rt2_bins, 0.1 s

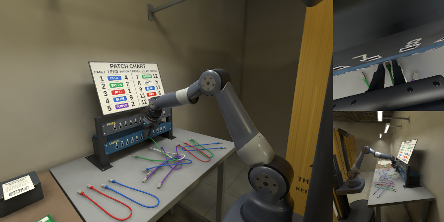R 691 -12 948, 46 -2 -89, -1 -100 2, 19. Base. Camera -25 585 1298, 66 -71 -22, -74 -68 -3

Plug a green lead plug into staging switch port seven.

0 124 132 136 128 128 132 210 128 128 128
